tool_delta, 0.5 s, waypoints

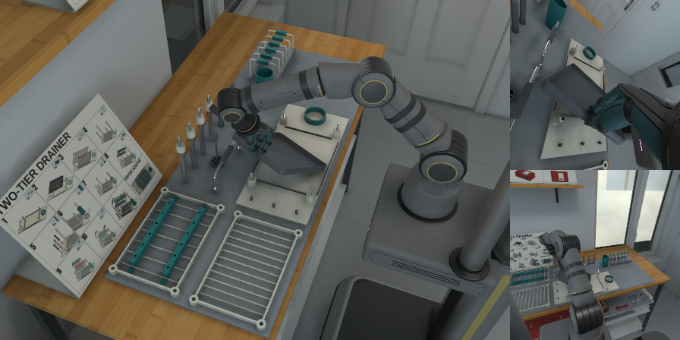R 4 983 962, -10 99 -11, 80 15 58, 0, tips 13 33 104, 20 44 106, 5 44 106. Base. Camera 1141, 0 74 67, 100 0 0

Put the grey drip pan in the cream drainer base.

R466525527489499468500t506521491i497491496m500490494
